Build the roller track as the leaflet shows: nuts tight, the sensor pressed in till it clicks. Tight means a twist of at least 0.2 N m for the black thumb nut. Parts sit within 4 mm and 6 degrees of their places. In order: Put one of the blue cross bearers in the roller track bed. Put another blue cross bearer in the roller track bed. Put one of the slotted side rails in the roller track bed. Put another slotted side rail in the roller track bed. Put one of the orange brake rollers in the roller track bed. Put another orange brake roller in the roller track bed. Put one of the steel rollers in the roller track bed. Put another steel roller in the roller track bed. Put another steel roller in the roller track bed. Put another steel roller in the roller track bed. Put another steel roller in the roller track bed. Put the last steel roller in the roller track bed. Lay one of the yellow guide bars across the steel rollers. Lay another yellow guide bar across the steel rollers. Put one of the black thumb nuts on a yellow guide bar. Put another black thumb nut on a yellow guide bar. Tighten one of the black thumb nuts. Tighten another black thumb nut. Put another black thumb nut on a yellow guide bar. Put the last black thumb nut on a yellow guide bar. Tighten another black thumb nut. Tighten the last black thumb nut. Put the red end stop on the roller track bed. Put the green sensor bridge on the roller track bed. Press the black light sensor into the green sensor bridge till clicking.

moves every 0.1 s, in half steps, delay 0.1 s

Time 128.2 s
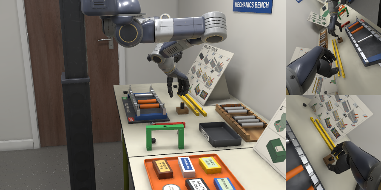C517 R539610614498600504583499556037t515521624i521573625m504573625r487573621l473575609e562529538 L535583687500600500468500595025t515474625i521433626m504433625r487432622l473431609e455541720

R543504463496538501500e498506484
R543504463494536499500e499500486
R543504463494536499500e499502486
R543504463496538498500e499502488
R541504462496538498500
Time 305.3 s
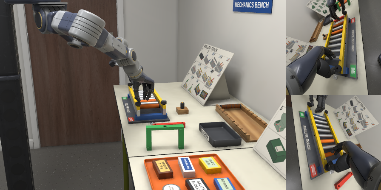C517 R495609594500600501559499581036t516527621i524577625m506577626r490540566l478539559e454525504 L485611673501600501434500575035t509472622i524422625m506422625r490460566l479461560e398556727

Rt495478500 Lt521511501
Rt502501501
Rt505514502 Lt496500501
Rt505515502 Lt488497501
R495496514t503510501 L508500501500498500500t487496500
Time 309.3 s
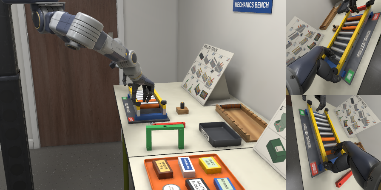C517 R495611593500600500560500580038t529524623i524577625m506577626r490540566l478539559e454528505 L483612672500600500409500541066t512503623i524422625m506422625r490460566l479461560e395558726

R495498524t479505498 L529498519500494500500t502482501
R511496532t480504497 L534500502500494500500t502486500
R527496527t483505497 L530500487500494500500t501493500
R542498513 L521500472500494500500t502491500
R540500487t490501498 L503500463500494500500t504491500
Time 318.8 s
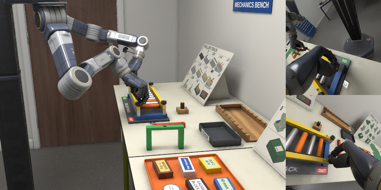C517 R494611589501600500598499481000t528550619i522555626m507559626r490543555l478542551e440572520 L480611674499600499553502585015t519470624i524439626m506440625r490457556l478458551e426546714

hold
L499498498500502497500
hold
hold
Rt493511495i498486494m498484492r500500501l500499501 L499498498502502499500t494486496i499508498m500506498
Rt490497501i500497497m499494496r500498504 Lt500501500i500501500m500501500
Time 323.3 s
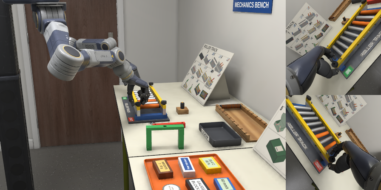C517 R493611588500600499585501553030t515524624i524569625m506569625r490540566l479539559e438551503 L479611674500600500402500518030t515476624i524430625m506431625r490460566l479461559e388566723

Rt500502500i500499500m500498500 Lt500498500i500502500m500503500
Rt500504500i500496500m500495500 Lt500496500i500504500m500505500
Rt500504500 Lt500496500i500504500m500505500
R499498498t500504500i500496500m500495500 Lt500496500i500504500m500505500
Rt500504500i500496500m500495500 Lt500496500i500504500m500500499
Rt500504500i500496500m500499500 L497498500i500504500
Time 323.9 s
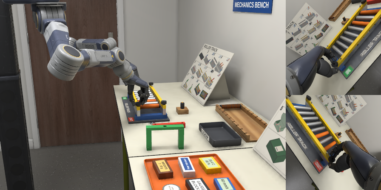C517 R493611588500600499585501553021t515528624i524564625m506564626r490540566l479539559e438550503 L480611674501600500402500518021t515471624i524436625m507435626r490460566l479461559e388566723

Rt500503499i500499500m500498499 Lt500501500i500505500
Rt501515496i499494498m500493497r500500498l500500499 Li500503500
Rt502525491i498489496m499487495r500500497l500500497 Lt500492498i499503499m500504499r500500499
Rt502521493i498490497m499490496l501500497 Lt501484496i498506498m499507498r500500497l501500497
Rt502521493i498489497m499489496r500500497 Lt501485496
Rr500500497l501501498 Lt502484495i499508497m500507497r500500497
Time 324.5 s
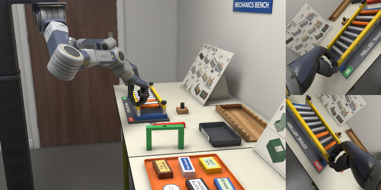C517 R493611588500600499585501553017t515531624i524563625m506562625r490540563l479539557e438550503 L479611674500600500402500518017t515469624i524438625m506435625r490460564l479461558e388566723

R500500500500502500500l500500498 Lt502482494i499509497m500509497r500500497l501500498
R500500500500512500500r500500497l500500498 L498500501500512500500t502480493i498510496m500510496l500500498
R497500500500526500500t503524491i498488496m500488495l500500498 L498498501500526500500r500500497l500500498
R499498498500534500500t504527489i498487495m500487494r500501497l500501498e494540522 L498498501500532500500r500500497l500500498
R499498498499534498500t506530488i498486495m500485493l500501498 L498498501500534500500i499511496l500499498
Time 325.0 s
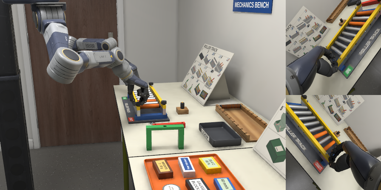C517 R493611588500600500591501541016t513531624i524562625m506562625r490540559l479540554e437557505 L479611674500600500405500530016t517468624i523438625m506436624r490460560l479461554e389562726

R499500498499534498500r500501498l500501498 L497498500500534500500t499480493r500499497l500499498
R499498498500534500500 L499498498500534500500t497477492i499513496m500510497l500499498
R499498498500534500500t509530488r499501499l500501499 L498498497498534501500t496475490i498515495m500511496
R499500498497534500500 L496498498500534500500t496472488i497516494m500511495r500499499l500499499
R499498498498524501500t513530487r499501499 L498498497500522500500t494472488
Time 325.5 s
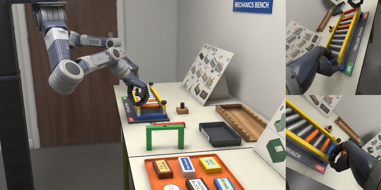C517 R493611588500600500599500510015t508531624i524560625m507563625r490541557l478542551e436568513 L480611675500600500419500559014t521468624i524438625m506438624r490459557l478459552e392556729

R498498497500510500500 L498498497500510500500t492473488r499498499
Rt517530487m498483492r500502499
hold
Lt490473488
Rt518530487
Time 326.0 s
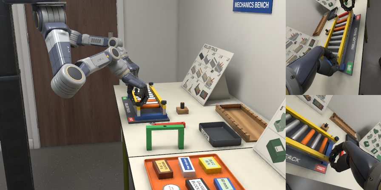C517 R493611588500600499600500504015t508532623i525560625m506563626r490543556l478542551e436569514 L480611675500600500423500564014t522467624i523437625m506438624r490458556l478459551e392556729

Lt488473488
hold
Rt519530487i496487495
R499498498500512500500 L498498497500514500500t487473488
R499498498500524500500 L498498497500530500500
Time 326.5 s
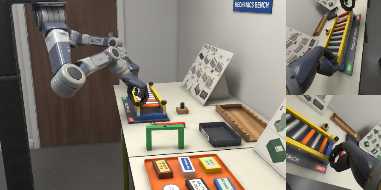C517 R493611588500600499600500501015t510531624i524561625m506563625r490543556l478542551e436569515 L480611674500600500426500567014t522467624i523438625m506438624r490458556l478459551e393556729

R499500498500530500500e513522530 L499498498500538500500t486473487
R498500501500532500500t519531486 L500498500500540500500i498513496
R498498504500532500500i497484493m500488494 L500498500500540500500
R498498504500530500500 L506498505502538499500t488474488i500505498m500513495e531490495
R500500503500530500500 L509498506499526498500e525490497
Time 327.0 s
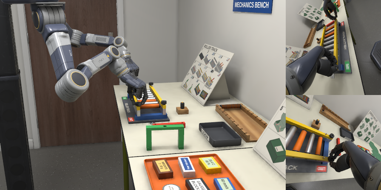C517 R492611588500600499596500473015t511532624i525563625m505560625r490543556l478542551e438576523 L478611673499600500454500589008t518465623i523447623m506437624r490458556l478459551e399554727

R500500503500532500500 Li500501499m499514494
R498500501498522501500t512530487i496483494 L509496506
hold
Rt509529487m500485493
hold
Li500501500m500515493
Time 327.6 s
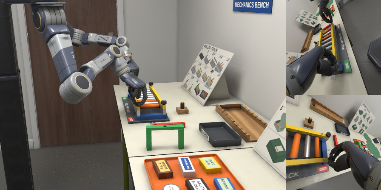C517 R492611588500600499592500460015t518532624i525562625m505562625r490543556l478542551e439579529 L478611674499600499458501591008t519464623i523446623m505437625r490458556l478459551e399554727

hold
Rt508529487
hold
Rt507525490i497486494m501487494 Lt490479491i499500500m500513494
Rt503511497i498494498m501494498 Lt495491497i499500500m500506498
Rt500499500i500501500m500501500 Lt500501500i500499500m500499500
Rt501498500i500502500m499502500 Lt499502500i501498500m500498500
Rt501497500i500503500m499503500 L508498504t498503500i501497500m500497500
Rt501497500i499504500m499503500 Lt497503500i500496500m500496500
Rt499494500i499506500m500506500r500498503l501498502 Lt495508500i501489501m500495500r500500503l500501501
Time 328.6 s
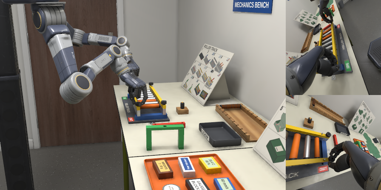C517 R492611588499600499591500459021t518529624i526565625m504565625r490543556l478542551e439579529 L478611674500600499458501591013t522467623i524444623m505434625r490458556l478459551e400554727

Rt498496500i499505500m501504500r500499503l500499503 Lt492509501i500487502m501498501r500501504l501502505
Ri499502500m502502500r500498506l501498506 Lt491508500r501503504l500501504
Rt498499500r500499504 Lt496504500i500496501m501500500r500501505l500501503
Rm501500500l500500503 Lt500500501i500497501l500500502
R499498498r500500502l500500502 Lt501499501i500497501r500500504
